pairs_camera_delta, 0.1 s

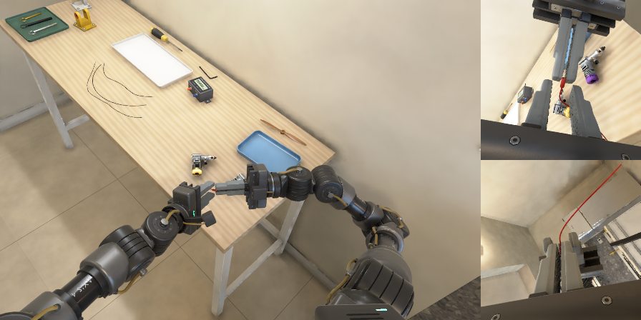R -52 75 901, -98 6 -17, -2 91 42, 4. L -80 78 893, 45 -36 81, -2 91 42, 22. Camera 920, 9 -63 -77

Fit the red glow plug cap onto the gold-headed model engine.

R: position x=+0 y=+0 z=+0 grip=-4 | L: position x=+0 y=+0 z=+0 rotation rx=-0.1 ry=+0.0 rz=-0.1 grip=-22
